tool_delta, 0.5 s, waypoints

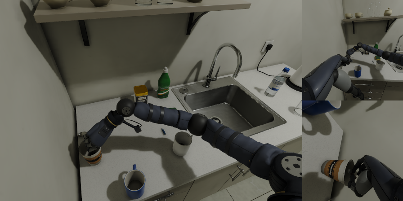R -226 608 383, -66 73 21, -29 1 -96, 0, tips 17 35 106, 19 56 108, 7 44 67, -10 42 60, -21 41 54. L 49 393 -14, 31 77 56, 65 25 -71, 96, tips 15 12 123, 21 -106 124, 4 -106 125, -13 -107 122, -28 -104 102. Camera 731, 3 68 73, 100 -4 0

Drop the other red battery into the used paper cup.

R498511507500500500501t501503499i500498499m500499500r500501499l500500499 L501500501
